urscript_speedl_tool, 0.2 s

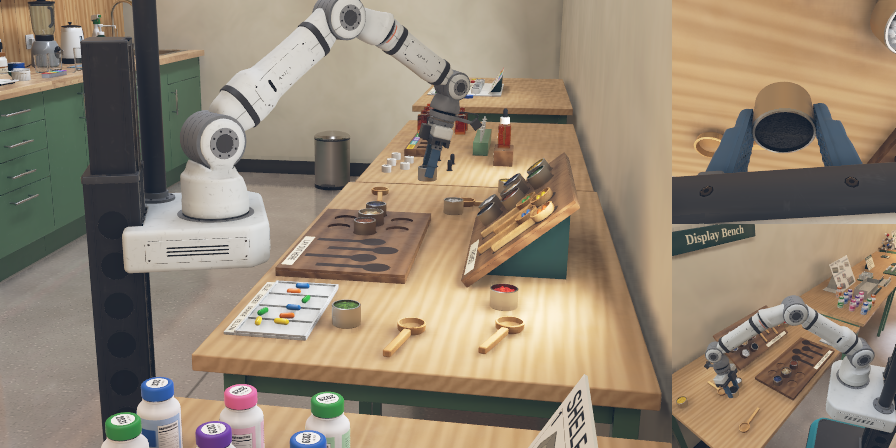R 230 456 2205, -25 97 -2, 8 0 -100, 47. Base. Camera 541, 0 26 97, 100 1 0

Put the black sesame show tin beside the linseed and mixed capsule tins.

speedl(in_tool([-0.163, 0.151, -0.065, 0.00, 0.00, 0.00]), a=5)
rq_move(161)
set_base([0.000, 0.000, 0.00])
